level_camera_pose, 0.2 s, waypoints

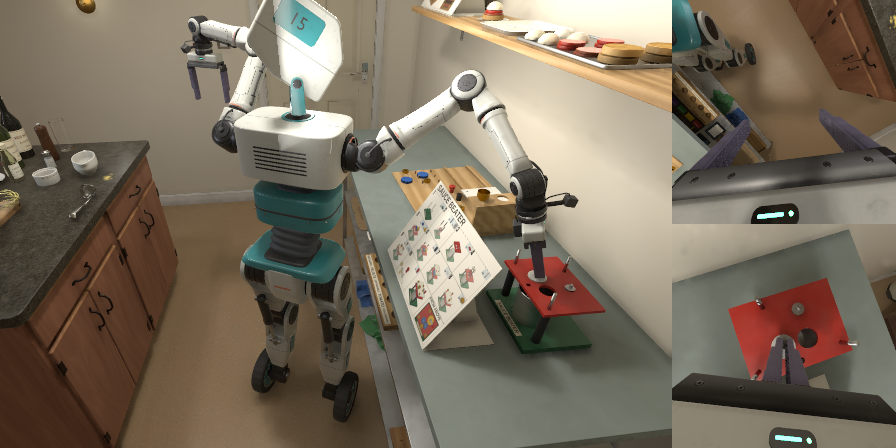R 530 679 771, 32 94 -12, -36 0 -93, 6. L -495 451 1562, 0 100 0, -94 0 35, 128. Base. Camera 835, 0 56 83, 100 1 0
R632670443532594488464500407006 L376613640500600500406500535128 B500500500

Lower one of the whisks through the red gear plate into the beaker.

R632670443532594488465500406018
